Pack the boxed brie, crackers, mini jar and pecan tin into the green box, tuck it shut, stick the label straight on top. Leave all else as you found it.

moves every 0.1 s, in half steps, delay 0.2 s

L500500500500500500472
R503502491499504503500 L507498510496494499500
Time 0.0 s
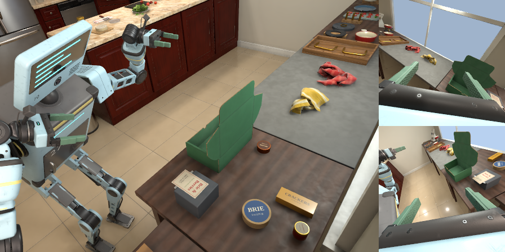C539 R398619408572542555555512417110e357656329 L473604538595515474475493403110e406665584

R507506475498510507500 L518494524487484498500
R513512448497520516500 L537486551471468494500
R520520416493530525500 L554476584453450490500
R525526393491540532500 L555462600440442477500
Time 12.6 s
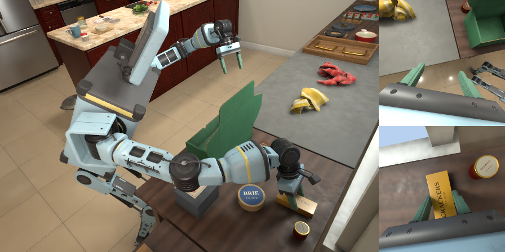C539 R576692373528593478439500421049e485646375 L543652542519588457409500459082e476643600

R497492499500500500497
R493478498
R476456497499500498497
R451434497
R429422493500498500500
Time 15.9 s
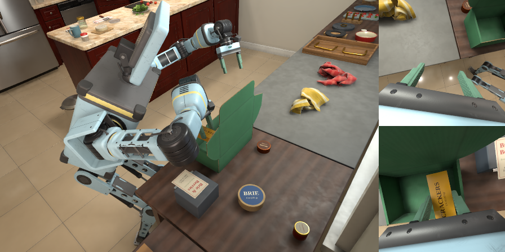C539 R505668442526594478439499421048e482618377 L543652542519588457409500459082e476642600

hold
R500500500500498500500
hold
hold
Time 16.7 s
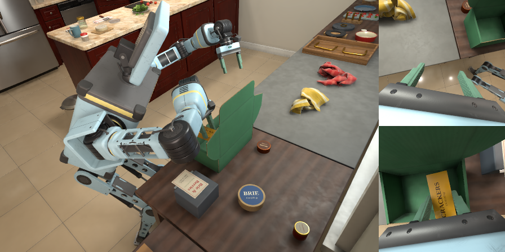C539 R506670442529593478440500420048e483619377 L543652542519588457409500459082e476642600

R513564475
R508562485
R504552492
R501542497
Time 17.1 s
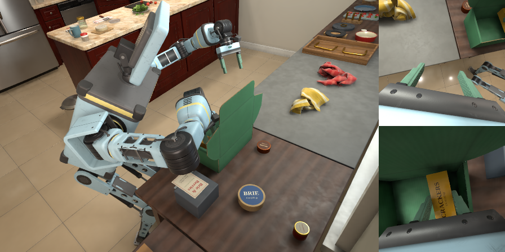C539 R509683437528593478439500420048e483627373 L543652542519588457409500459082e476642600

R500530500
R500520500e503502501
R500510500e499496503
R500502500500500500510
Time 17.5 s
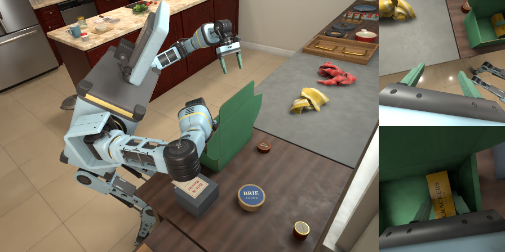C539 R510690437528593478439500421048e483630373 L543652542519588457409500459082e476642600

hold
hold
hold
hold
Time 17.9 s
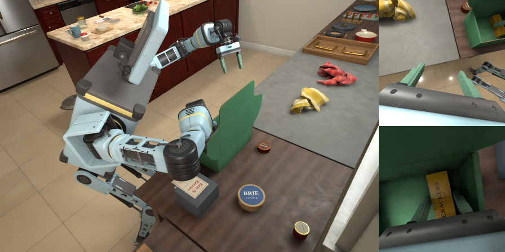C539 R510692437528593478439500421058e483630373 L543652542519588457409500459082e476642600

hold
R498484501
R495464504
R492438509
R488422510
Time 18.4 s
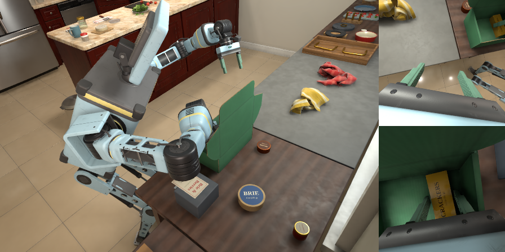C539 R509689437528593478439500421058e483628373 L543652542519588457409500459082e476642600

R484422501499496498500
R482428489499490496500
R477436467496484495500
R470444446497478497510
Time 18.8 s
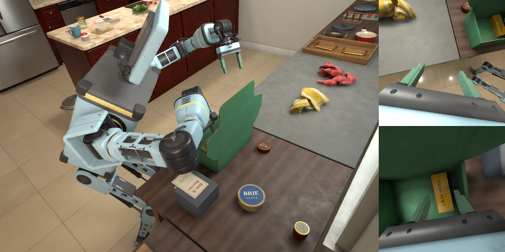C539 R506674438530593478441500419058e480620372 L543652542519588457409500459082e476642600

R459460423501474502500e429490409
R451474404504472507500e407508391
R449486392505474509500e391528388
R456492388505478509500e379536398
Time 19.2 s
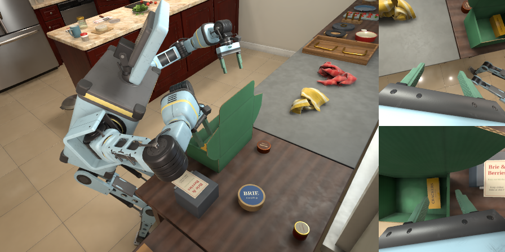C539 R500664427534592482453500412068e471617360 L543652542519588457409500459082e476642600

R470498384502484506500
R485500385501488502500
R507504397
R530504411497500499500
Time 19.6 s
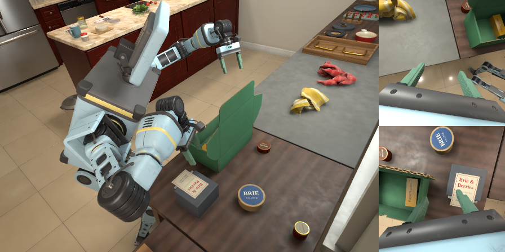C539 R491662400532594491470501405068e439627334 L543652542519588457409500459082e476642600

R560508418497504497500
R583512423
R599514427499506498500e518502505
R607512435499508496500e537498511
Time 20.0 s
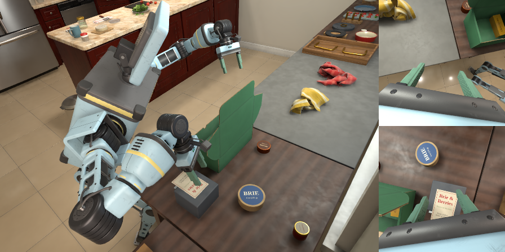C539 R500663380533594490470500405068e432632331 L543652542519588457409500459082e476642600

R609512440497508497500e550494518
R610514444497508499500
R613512445499508498500
R613514447499508498500
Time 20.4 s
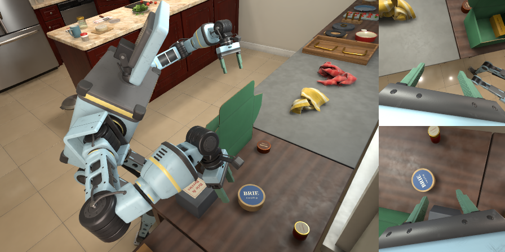C539 R522666366532594488465500406068e442631335 L543652542519588457409500459082e476643600

R615514451499508496500
R613512454497508497500
R604510459497508499500
R596510465499508498500
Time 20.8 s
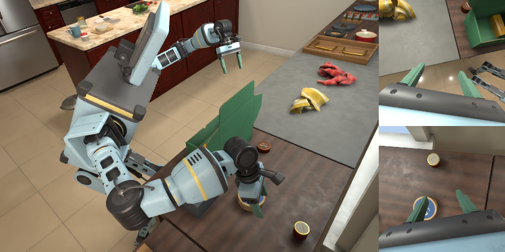C539 R546669355532594486460501408068e458632343 L543652542519588457409500459082e476643600

R574506475
R550504484
R527502493499502498500
R515500500
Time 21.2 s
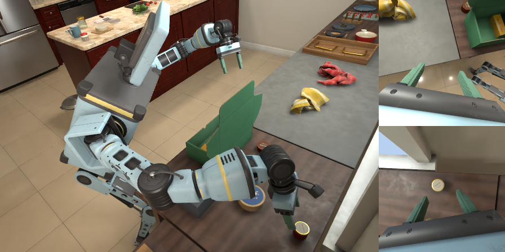C539 R563670348531594485456500410068e469632353 L543652542519588457409500459082e476643600

hold
hold
hold
R500500500
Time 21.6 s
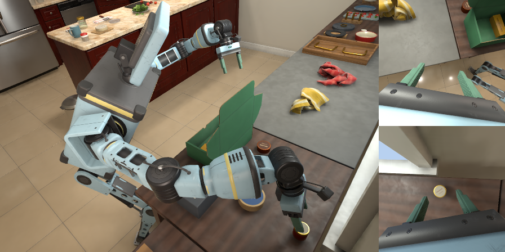C539 R567671347532594485456501410068e473632357 L543652542519588457409500459082e476643600

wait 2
R504514501498500501487
R507530502
R511550503
R515564501
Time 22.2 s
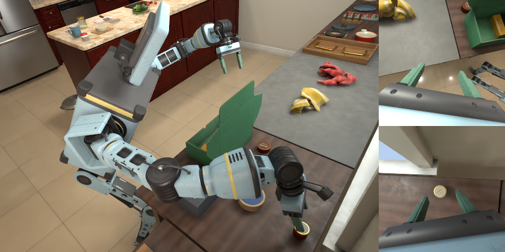C539 R567672347532593484456500410058e473633357 L543652542519588457409500459082e476643600

R515564500
R510554497
R507538496499500498500
R503524497
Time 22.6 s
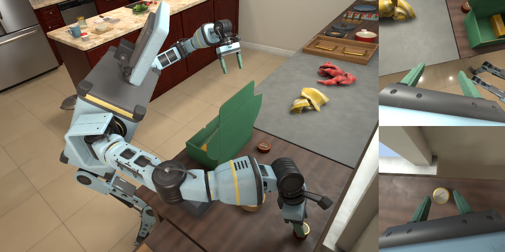C539 R570684347532594484456500410055e475638360 L543652542519588457409500459082e476643600

R502512499
hold
hold
R500500500
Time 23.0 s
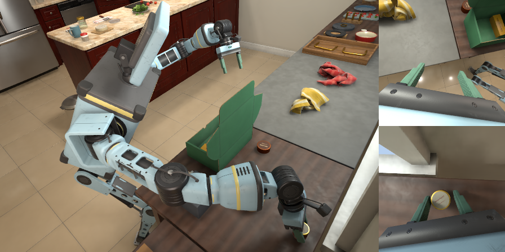C539 R571690346532593484455500410055e476641360 L543652542519588457409500459082e476643600

R500500500500500500496
hold
R500500500500500500496
R500500500500500500496
R500500500500500500496
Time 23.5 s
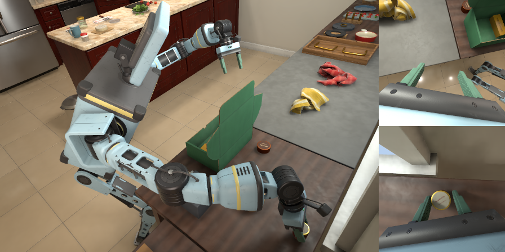C539 R571690347532593484455500410049e476641360 L543652542519588457409500459082e476643600

R500500500500500500496
R499500498500500500496
hold
R498498501
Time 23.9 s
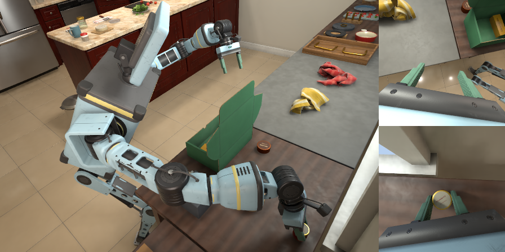C539 R571690347532593484456500410043e476641360 L543652542519588457409500459082e476643600

R495488504500502500496
R485474507e488480483
R461462516
R437456526
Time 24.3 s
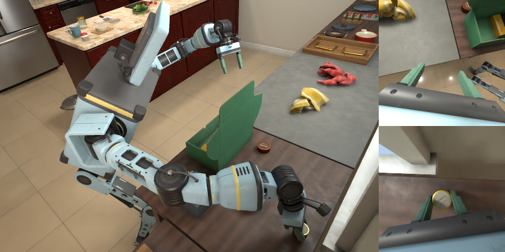C539 R570689347532593484455500411043e476641360 L543652542519588457409500459082e476643600

R418458532
R407460538501502502500
R398462543
R393464546
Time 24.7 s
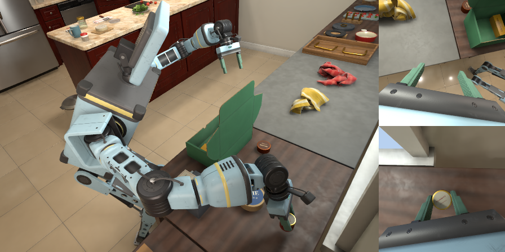C539 R558681352533593483455500411043e464636348 L543652542519588457409500459082e476642600

R389466546503502501500e429488460 Le500498500
R389468546e433486467
R390470550501502502500
R390470551501502502500
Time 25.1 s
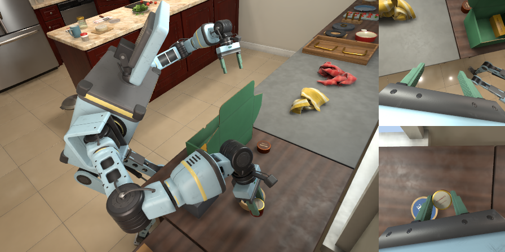C539 R536673361533593483453500412043e449633338 L543652542519588457409500459082e476642600

R392470555501504502500
R395472560501504502500
R402476569501506504500
R411482576501508504500e506478505
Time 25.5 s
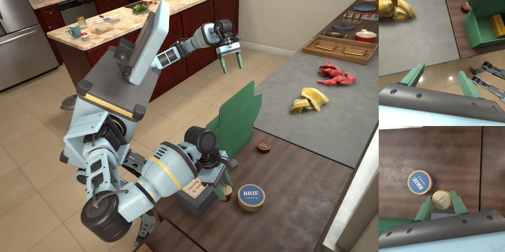C539 R509666373532593482451500413043e435632332 L543652542519588457409500459082e476642600

R433490586501510504500
R457498595501512504500
R483502606503512503500
R503500616503512503500e610458570
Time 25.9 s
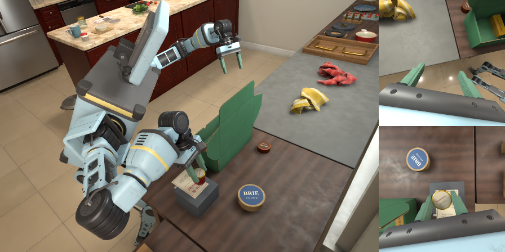C539 R493663387530593481447500415043e438628333 L543652542519588457409500459082e476642600

R523496621501510502500e617456593
R539494618497506499500e605454601
R548498613499504498500e584450606
R554500611e571460605
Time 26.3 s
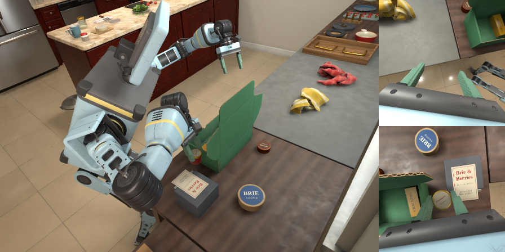C539 R493663411527594479440499420043e461620348 L543652542519588457409500459082e476642600

R558504610501502497500e565480607
R560508609
R559510607499500498500
R559510607499502498500
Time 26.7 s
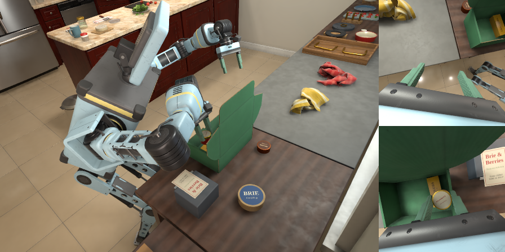C539 R504663436527594478437499422043e477612372 L543652542519588457409500459082e476642600

R558510603
R554510596501500497500
R543508575
R528504548
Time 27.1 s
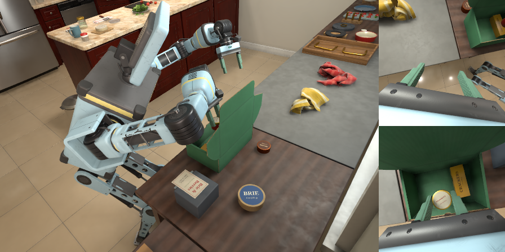C539 R517666461527594477436499423043e488614401 L543652542519588457409500459082e476642600

R516500524
R509500510499500498500
hold
hold
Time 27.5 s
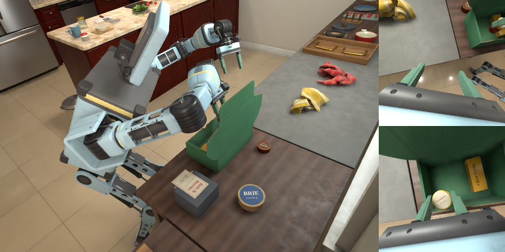C539 R522667471527593477436500423043e489615409 L543652542519588457409500459082e476642600

hold
hold
R498510501
R497526503
R498546507
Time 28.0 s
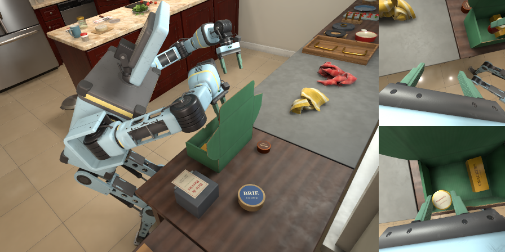C539 R523667471528593477436500423043e489615409 L543652542519588457409500459082e476642600

R498560507
R497564505e508528504
R497562503e506524506
R499548503
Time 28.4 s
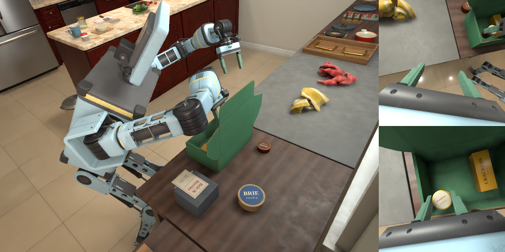C539 R522679472528593477436500423043e491621410 L543652542519588457409500459082e476642600

R498536501
R500524500
R500520500
hold
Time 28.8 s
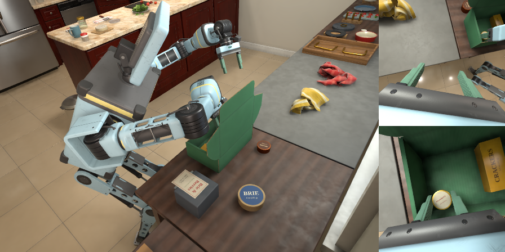C539 R522687473528593477436500423043e492625411 L543652542519588457409500459082e476642600

R500502500500500500510
R500500500500500500509
hold
hold
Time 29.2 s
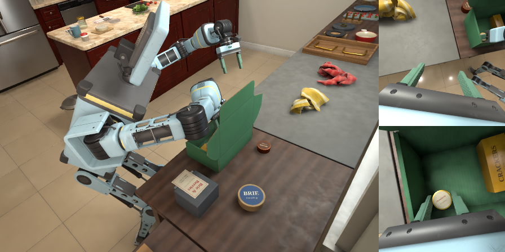C539 R522689473528593477436500423052e492626411 L543652542519588457409500459082e476642600

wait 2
R500484500
R500464500
R500442500
R499432498
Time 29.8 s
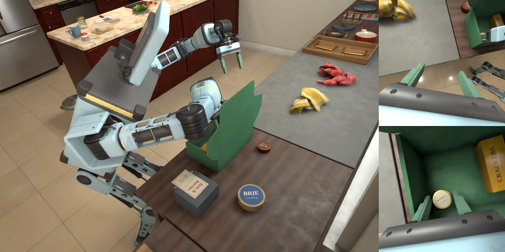C539 R522686473528593477436500423052e492624410 L543652542519588457409500459082e476642600

R494438487500496500500
R485456471500492500500
R472466444500486500500
R460472420499478498540
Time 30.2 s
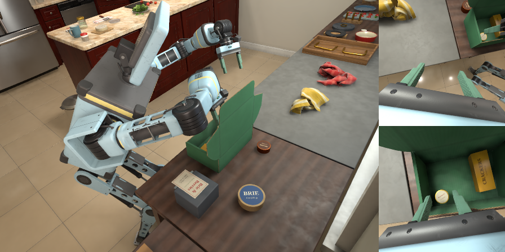C539 R520673470529593478439500421052e490618406 L543652542519588457409500459082e476642600

R451476404499474498540
R447480397499472498540e457482377
R446482395499472498537
R445484394497472499500
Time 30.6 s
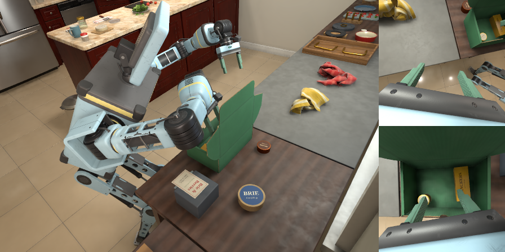C539 R512668453533593482452501413080e486615390 L543652542519588457409500459082e476642600

R447486393499474503500
R449488392501474504500
R455490391502478506500
R462496386503482510500e387534395
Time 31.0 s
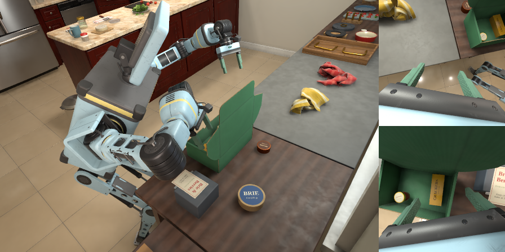C539 R499664427537592490473501404110e468616356 L543652542519588457409500459082e476642600

R471500383501486508500e381538408
R477502381499488504500e375542422
R482504384501490502500
R490506390500492500500
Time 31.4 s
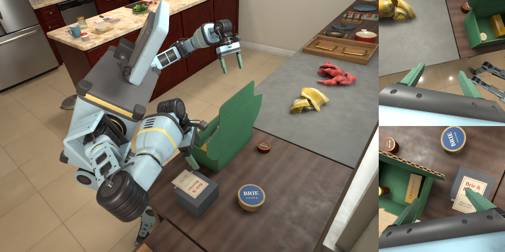C539 R493664405534594495483501401110e449622340 L543652542519588457409500459082e476642600

R508508405499494498500
R529512426497498497500
R560516450497502497500
R582520468498504494500
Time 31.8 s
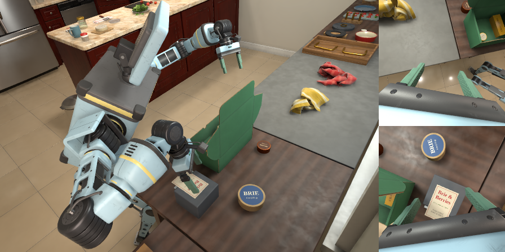C539 R494666382535594497489501401110e424633329 L543652542519588457409500459082e476642600

R603522486498506494500
R614522504498508492500e584484526
R614520516498508492500
R603516522498508492500
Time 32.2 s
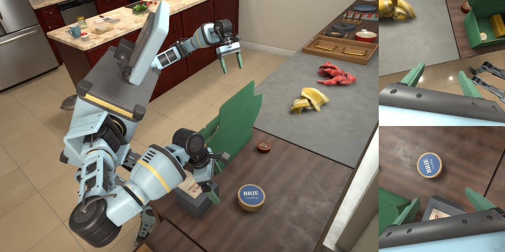C539 R512670377537593495486501401110e431633331 L543652542519588457409500459082e476642600

R576512520498506494500
R547508515499504496500
R521502508
R509500503
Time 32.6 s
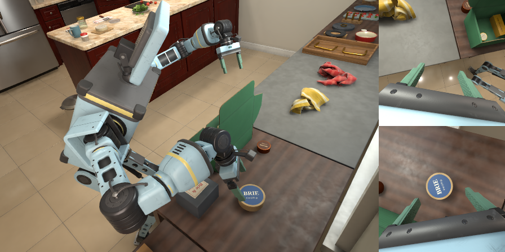C539 R531673381540591492481500402110e447631337 L544652542519588457409500459082e476642600

hold
R501500502
hold
hold
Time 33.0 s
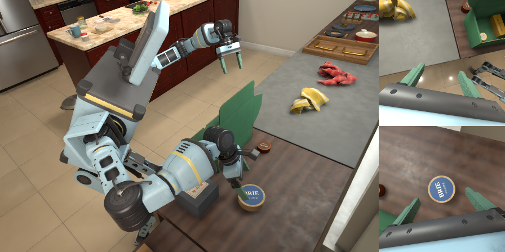C539 R533673382541591492480500402110e450631339 L543652542519588457409500459082e476642600

hold
R506514500500500500496
R512530498
R520550498
R525564498499502498500
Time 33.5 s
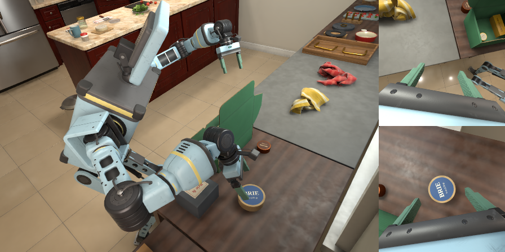C539 R533674382541591492480500402106e450632339 L543652542519588457409500459082e476642600

R522564497e509518503
R515554495e508510504
R510538497e505508503
R506526500e505510503
